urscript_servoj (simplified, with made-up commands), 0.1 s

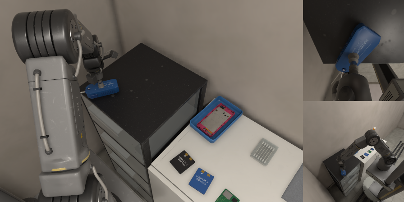R joints -47 37 3 100 -3 43 39, 381 373 919, 0 0 -100, 21 -98 0, 0. Torso joints 516. Base. Camera 94 -228 1611, 41 45 -79, 68 -73 -6
servoj([-0.8137, 0.6427, 0.0590, 1.7529, -0.0538, 0.7451, 0.6865])
rq_move(255)
set_torso([0.516])
set_base([0.000, 0.000, 0.0000])

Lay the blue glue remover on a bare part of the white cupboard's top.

servoj([-0.7817, 0.5703, 0.0525, 1.8002, -0.0422, 0.7703, 0.6770])
